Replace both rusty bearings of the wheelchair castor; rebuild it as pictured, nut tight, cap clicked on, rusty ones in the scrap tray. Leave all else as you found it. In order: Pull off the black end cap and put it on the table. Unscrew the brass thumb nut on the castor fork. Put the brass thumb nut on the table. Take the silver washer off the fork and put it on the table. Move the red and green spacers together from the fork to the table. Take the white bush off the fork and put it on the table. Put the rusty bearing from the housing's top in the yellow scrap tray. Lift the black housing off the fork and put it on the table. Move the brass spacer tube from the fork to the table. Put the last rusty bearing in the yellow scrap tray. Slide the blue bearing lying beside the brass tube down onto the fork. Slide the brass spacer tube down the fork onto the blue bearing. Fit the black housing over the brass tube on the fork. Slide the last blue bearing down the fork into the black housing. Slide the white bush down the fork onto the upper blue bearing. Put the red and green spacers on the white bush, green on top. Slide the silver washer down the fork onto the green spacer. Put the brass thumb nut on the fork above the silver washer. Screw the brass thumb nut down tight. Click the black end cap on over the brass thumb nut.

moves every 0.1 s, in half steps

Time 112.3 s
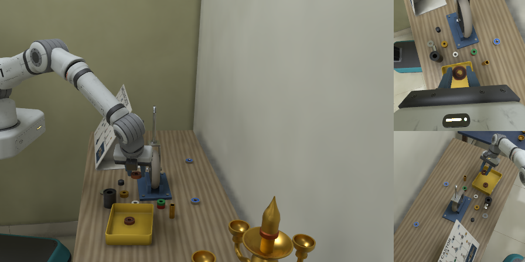C520 R459649534502586551600500495033e388558554

R494576422500524500500
R492578427499526498500
R492582435497518499500
R494580449
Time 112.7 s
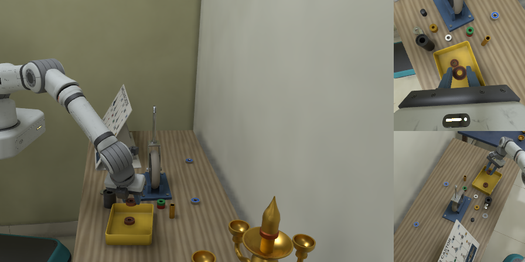C520 R457666519510586549598500481033e387572545

R497566470
R498548486500500500500
R499522496
R499508498
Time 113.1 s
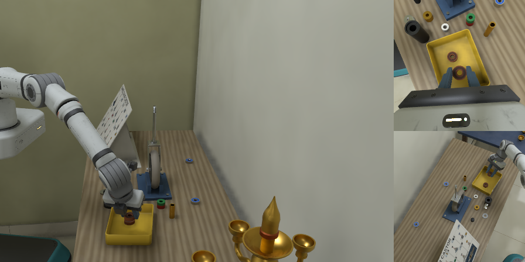C520 R457674516510586549598500481033e388582542

hold
hold
R500516500
R500536500
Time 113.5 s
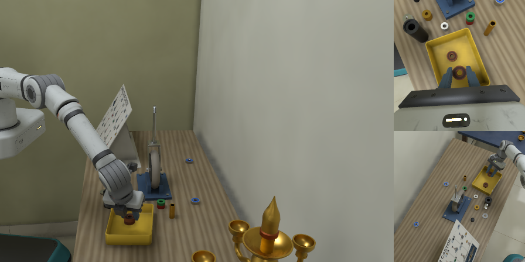C520 R457675516510587549598500481033e388583542

R500554500
R500556500
R498544501
R500526500
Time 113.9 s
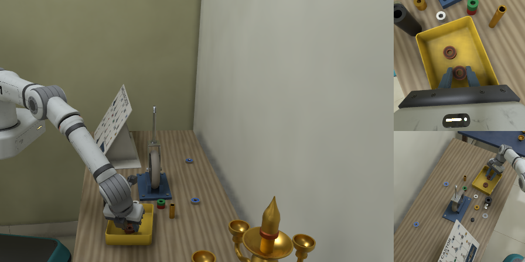C520 R457686516510586549598500481033e389592541

R500512500
R500504500500500500514
hold
R500500500
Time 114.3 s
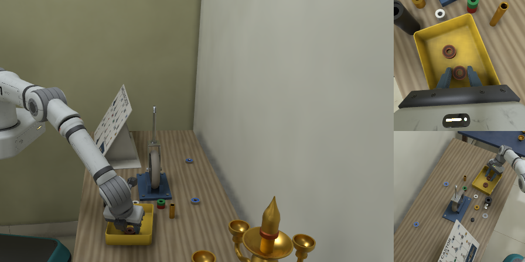C520 R457687516510586549598500481043e389594541

hold
hold
hold
R501478502
R504454505500500500504
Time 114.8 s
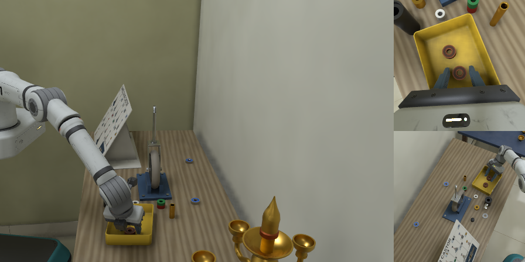C520 R457687516509586549598500481047e389593541

R516426518500504500500
R532418536500510500500
R556426556500516500500
R571446572500520500500
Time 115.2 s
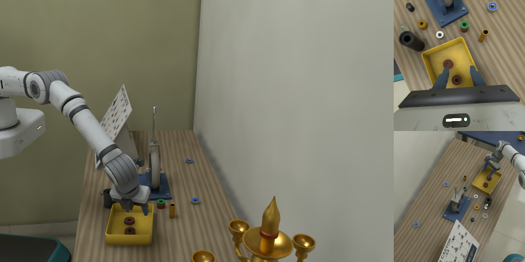C520 R463671523513587548597500475051e390579546

R580468580500520500500
R583482583500520500500
R585492582502524499500
R585500582502526499500
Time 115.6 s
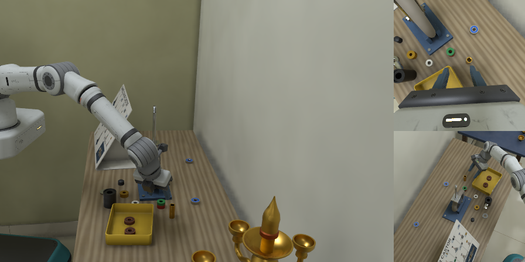C520 R480667540520587546592500460051e397576556

R583508583500526500500
R584514585500526500500
R583520583499526498500
R580528580501526497500
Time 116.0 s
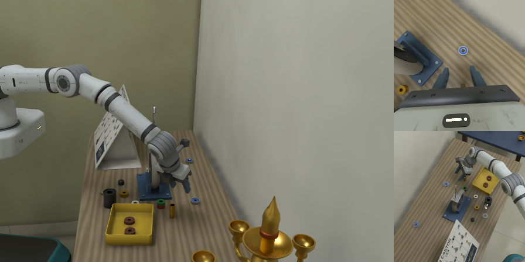C520 R495669555526587542584501446051e403581567

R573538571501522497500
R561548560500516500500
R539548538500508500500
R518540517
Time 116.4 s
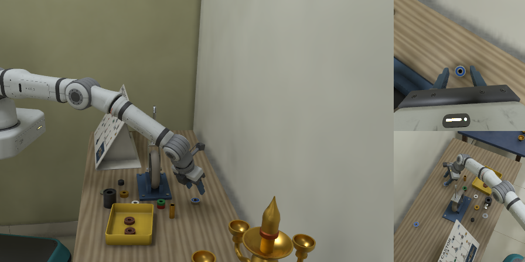C520 R510679569532587538576501435051e408594575

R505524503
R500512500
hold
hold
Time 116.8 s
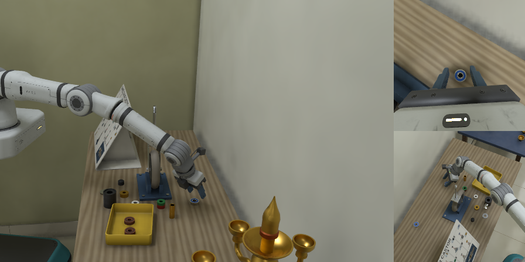C520 R510682570532587538576501435051e408598575

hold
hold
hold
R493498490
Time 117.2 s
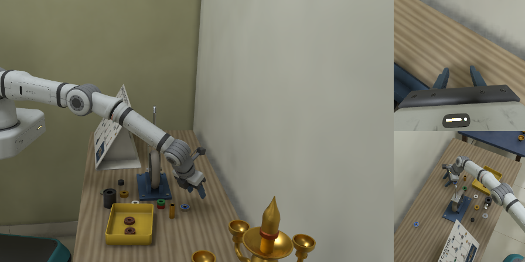C520 R510682569532586538576500435051e408598575

R485498480
R482500476500502500500
R486500481
R491500490
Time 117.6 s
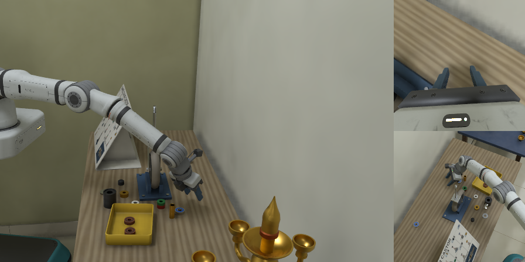C520 R507682566533586538575500434051e407595572

R494500494
hold
hold
hold
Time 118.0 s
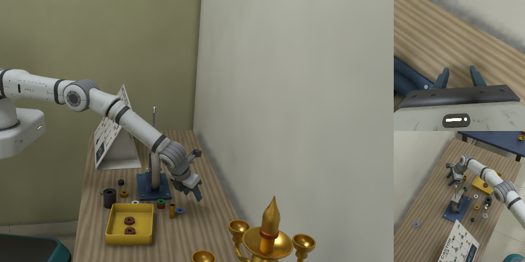C520 R506682565533586538575500434051e407594572

R494480494500500500529
R484456484
R476424472
R468408466
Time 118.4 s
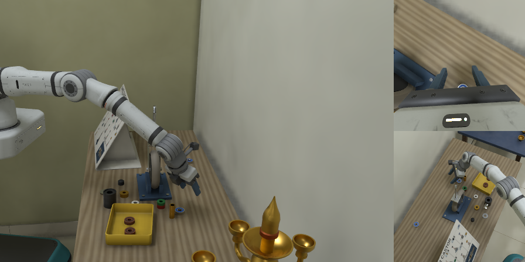C520 R503672561533586538575500434065e406585570

R467398462
R466402465
R474424471
R484450482
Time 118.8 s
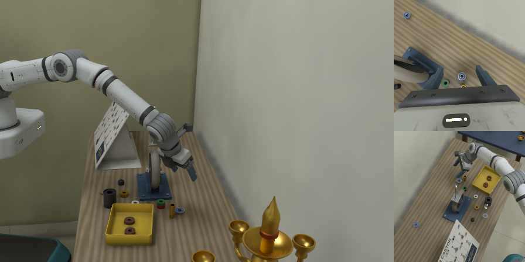C520 R497654554533586538575500434080e400568568

R491476490
hold
R497498499
hold
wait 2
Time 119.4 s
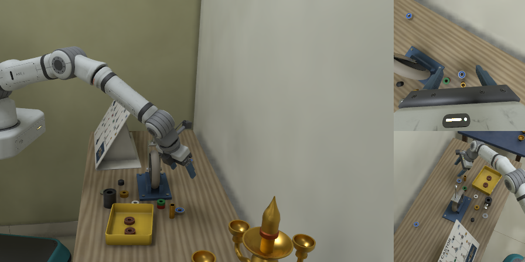C520 R497652553533586538575500434080e399566567

R500520500500498500471
R499542498500494500500
R498574494500490500500
R498590492499488498500
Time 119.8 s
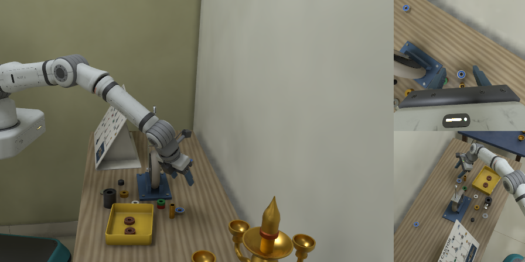C520 R497660553531586539578500437065e401572566

R496602493500488500500
R498596492498488501500
R498574494498490501500
R499548496499494498500
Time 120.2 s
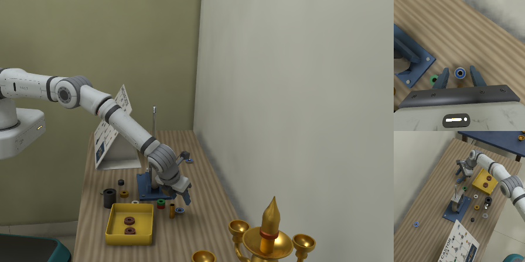C520 R496680551527587541583500444051e403589564

R499522496
R499510498
hold
hold
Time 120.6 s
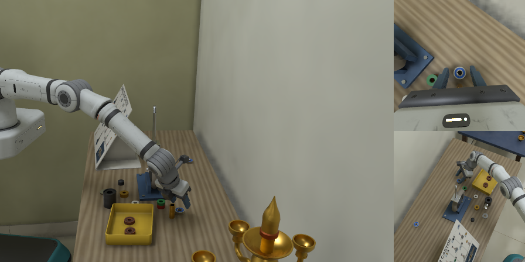C520 R496682551528586542583500445051e403592563

hold
R500512500
R500528500
R498534501
R500526500500500500460
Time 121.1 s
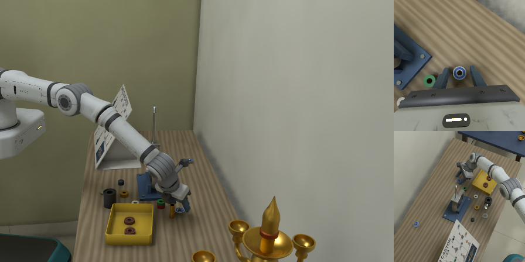C520 R496687551528587542583500445051e403596563

R500514500500500500460
R500508500500500500460
R500502500500500500460
R500500500500500500466
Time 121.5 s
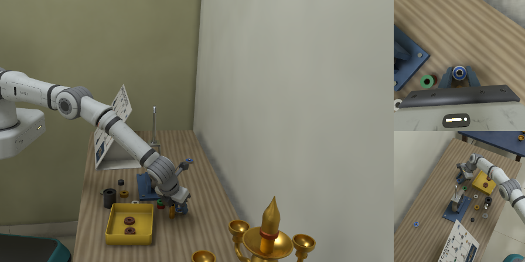C520 R496689551528586542583500445034e403598563

hold
hold
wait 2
R499480503
R499454504
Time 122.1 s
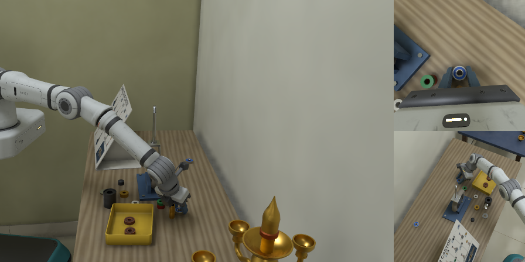C520 R496689551528587542583500445033e403597563

R502420512
R503406524500496500500
R505404534500486500500
R503412541501474502500
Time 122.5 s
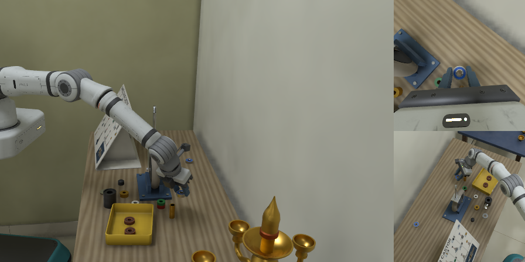C520 R496671556527587542585499448033e403582566

R504412547501466502500
R504406553500464500500
R506398559500466500500
R504398560500468500500
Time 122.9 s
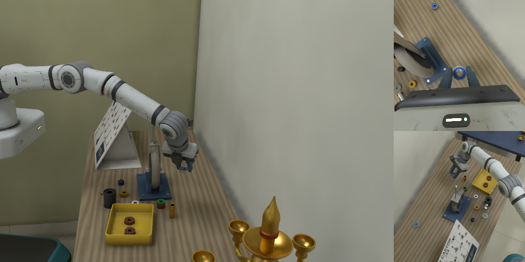C520 R497654564517587547594500467033e404577571

R500400561500466500500
R494400561500464500500
R485402559501462502500
R478408555501462502500
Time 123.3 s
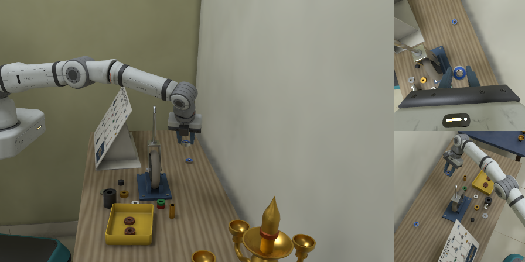C520 R497631578503587549600500494033e406575577

R467412555503464501500
R456412552502466499500
R440412550500468500500
R429418548500468500500
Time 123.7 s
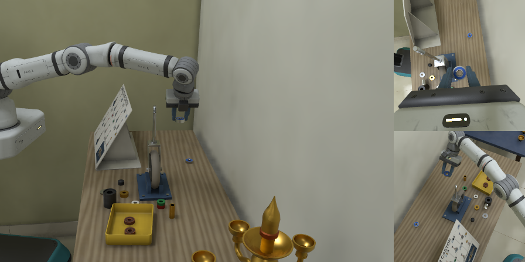C520 R488614589491587549598500518033e403561583

R417428543500468500500
R413440536500468500500
R421460527500470500500
R436480523501476502500
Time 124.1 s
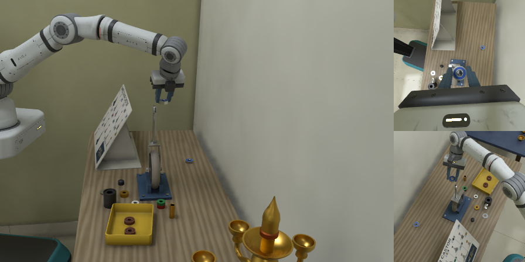C520 R473602596482587547593499537033e392540589

R458506513499486503500
R475520508
R489518504
hold
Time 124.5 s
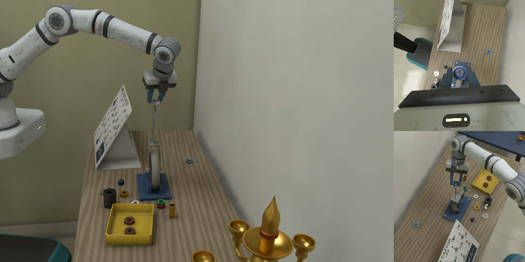C520 R465603598477587545589500545033e389535591

hold
hold
R499508498
R499518498
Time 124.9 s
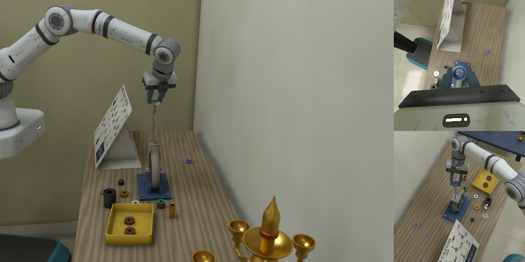C520 R465605598477587544589500545033e389535591

R500526500
R502528499
R500528500
R500534500
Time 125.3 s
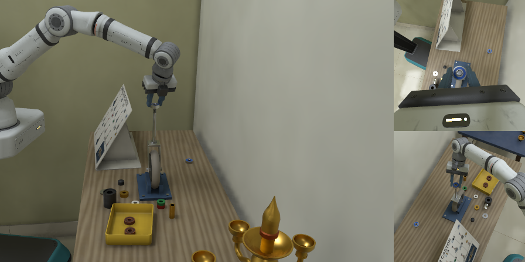C520 R465607598478587545589499545033e390536591

R500532500
hold
hold
R501512502
R501504502499500503513
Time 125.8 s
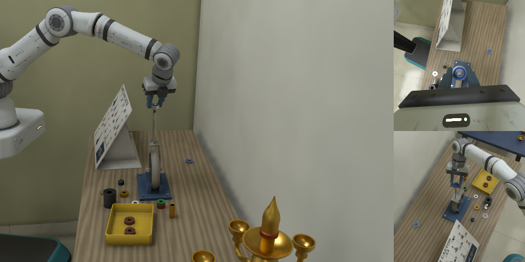C520 R465608598478587545589499545033e390536591

R501502502
R501500502500500500500
R500500500
hold
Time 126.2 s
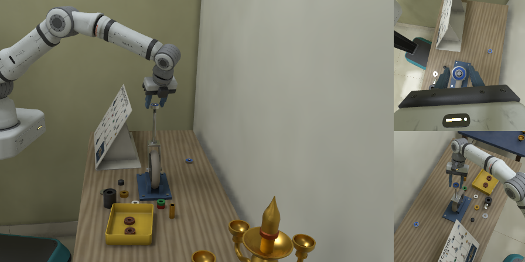C520 R465608598477586545589500545046e390536591

hold
R500498500
R500484500
R500472500500500500476
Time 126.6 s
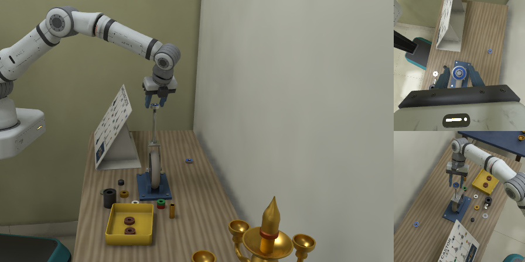C520 R465608598477586545589500545046e390536591

R500476500
hold
R500498500
hold
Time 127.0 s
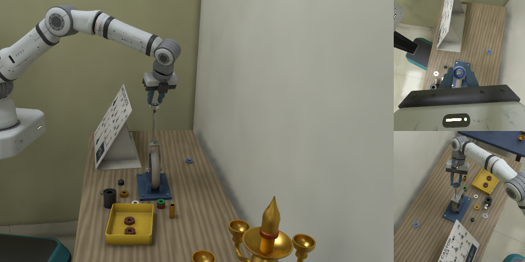C520 R466605598477586545589500545025e389535591

hold
R500502500
R500518500
R500538500
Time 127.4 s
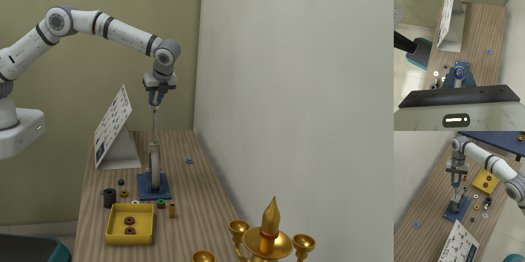C520 R466605598478586545589500545022e389535591

R500562500
R501596502
R500618500
R500618500
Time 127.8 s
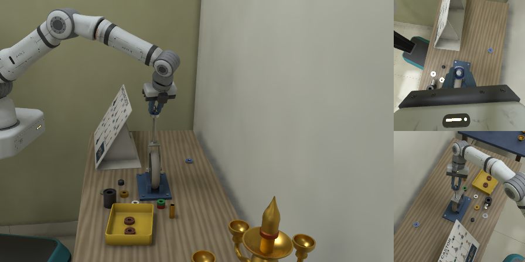C520 R466616598478586546589499545022e392538590

R500616500
R500614500
R500602500
R500586500
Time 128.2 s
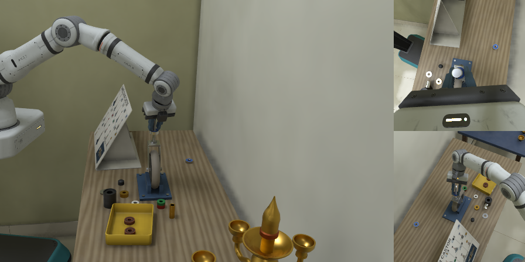C520 R466632598478586546589499545022e396544589

R500570500
R500558500
hold
hold
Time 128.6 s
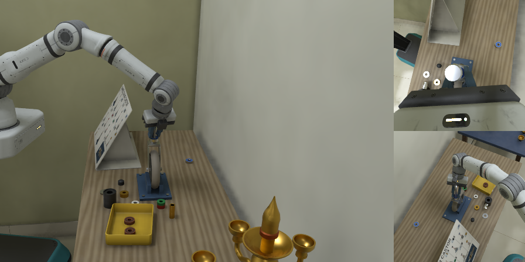C520 R466638598478586546589499545022e397547589

R500530500
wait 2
R500532500
R500536500
hold
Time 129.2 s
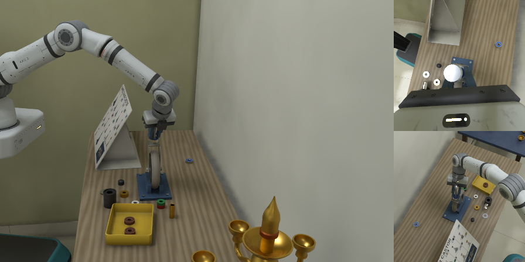C520 R466639598478586546589499545022e397547589

hold
R500534500
R500524500
R500508500
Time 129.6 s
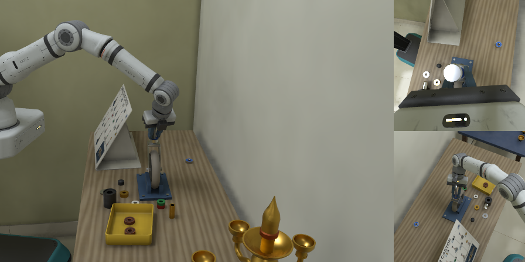C520 R466639598478586546589499545022e397547589

R504492492
R508476481
R519460460497502499513
R527452439499504498500
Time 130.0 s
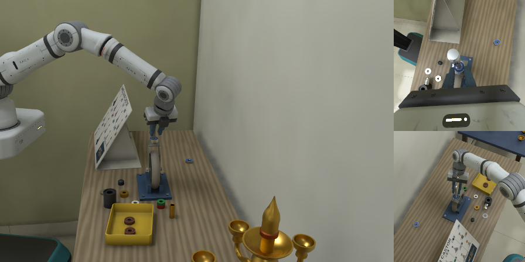C520 R468633593478587545590500544026e397547587

R532466429500512500500
R529490432500526500500
R527516439500536500500
R527534435500540500500
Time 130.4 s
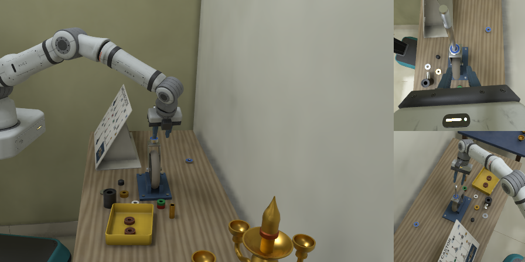C520 R474632579487587548596500527035e398552580

R528544430500540500500
R526546437500540500500
R522540449500540500500
R520538456500540500500
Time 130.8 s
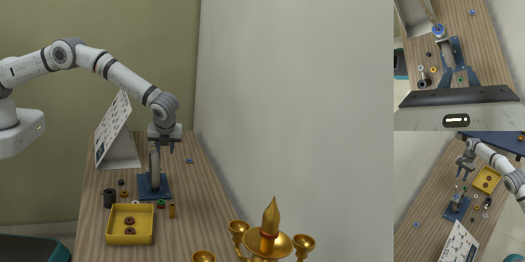C520 R480641567500586550600501498035e398559572

R520536458499538498500
R518538457499538498500
R518540457499540498500
R519544454500540500500
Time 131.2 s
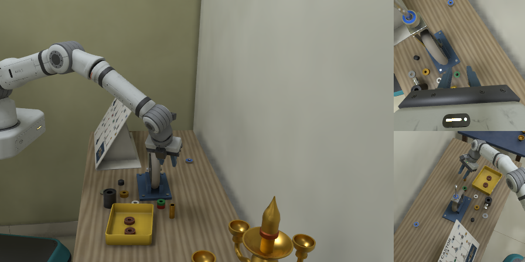C520 R483649558515586548596500471035e397561567

R521544453500540500500
R520542456500540500500
R516540459499540498500
R514534466499538498500
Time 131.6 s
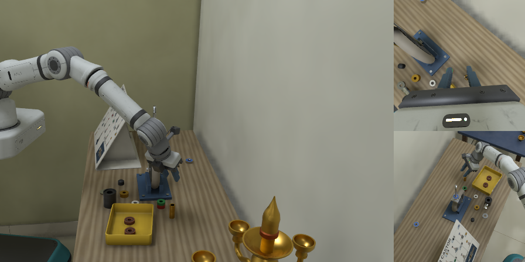C520 R487658550527586542584500446035e397565564

R513542469500532500500
R512558465500522500500
R509566468500512500500
R507554481
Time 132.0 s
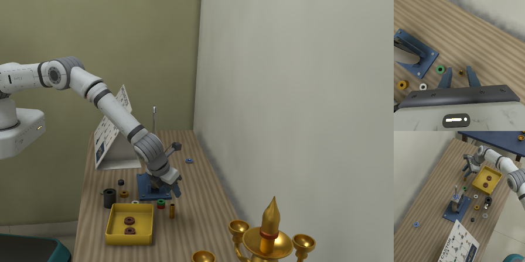C520 R490669543533586538576500435035e398572560

R503534495
R502516499
R499506498
hold
